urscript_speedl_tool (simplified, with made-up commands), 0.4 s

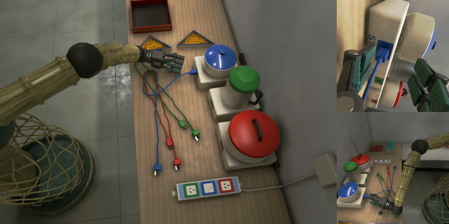R 64 1012 759, 97 10 -22, 10 -99 -3, 66. Camera 1092, 1 90 43, 100 -1 0

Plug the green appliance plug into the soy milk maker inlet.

speedl(in_tool([-0.041, 0.063, -0.036, 0.27, -0.33, 0.61]), a=5)
rq_move(73)
